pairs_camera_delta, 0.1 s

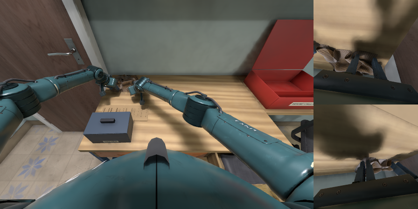R -141 -91 734, -36 2 93, -86 38 -34, 5. L -286 -110 750, 9 22 97, -98 -15 12, 38. Base. Head 0 49. Camera 1297, 0 -66 -75

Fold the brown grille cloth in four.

R: position x=-1 y=+0 z=+4 grip=+3 | L: position x=+1 y=+0 z=+4 | base forward=+0 left=+0 turn_left=+0.0
